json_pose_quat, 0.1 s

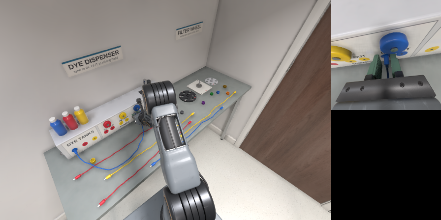R 642 -132 60, 86 8 -51, 9 -100 0, 24. Base. Camera 5 117 747, 57 -43 -70, -60 -80 0
{"arm": {"position": [0.642, -0.132, 0.060], "rotation": [0.022, -0.868, -0.041, -0.494], "gripper": 0.024}, "base": [0.000, 0.000, 0.000]}

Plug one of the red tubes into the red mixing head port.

{"arm": {"position": [0.636, -0.133, 0.063], "rotation": [0.025, -0.871, -0.037, -0.490]}}
